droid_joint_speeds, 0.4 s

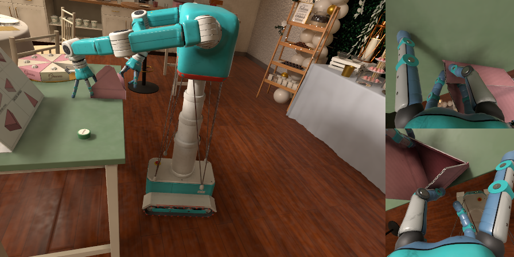R joints 77 20 -89 109 -134 74 81, 376 41 868, 38 22 -90, -77 -47 -44, 24, tips 0 -20 124, 95 0 109, 0 18 123, -96 0 109. L joints 75 17 -78 39 -86 86 -31, 531 132 831, -26 -2 -96, 41 -91 -9, 8, tips 0 6 124, 83 0 119, 0 -15 127, -17 0 123. Torso joints 472. Base. Camera 178 1215 1346, -14 -84 -52, -99 7 15

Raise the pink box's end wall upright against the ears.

[0.00, -0.08, 0.02, -0.27, 0.06, -0.13, -0.16, 0.82, 0.000, 0.007, -0.002, 0.000, 0.000, 0.000, 0.000, 0.000, 0.000, 0.000, 0.000, 0.000, 0.00, -0.01, 0.00, -0.02, 0.00, 0.00, -0.01, 1.00, 0.000, -0.001, -0.003, 0.000, 0.000, 0.000, 0.000, 0.000, 0.000, 0.000, 0.000, 0.000, 0.000, 0.000, 0.000, 0.000]
